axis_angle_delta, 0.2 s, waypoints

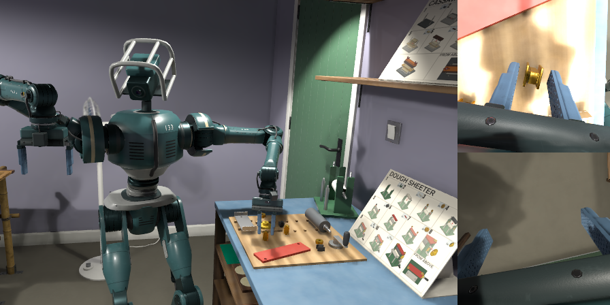R 332 -362 323, 0 -1 -100, 34 94 -1, 110. L 406 337 46, 26 -16 -95, -54 -84 -1, 36. Base. Camera 1455 -366 630, -87 44 -23, 45 89 4

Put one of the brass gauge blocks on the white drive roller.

right position: 0.0 0.0 0.0
left position: 0.0 0.0 -0.2
base: 0.0 0.0 0.0
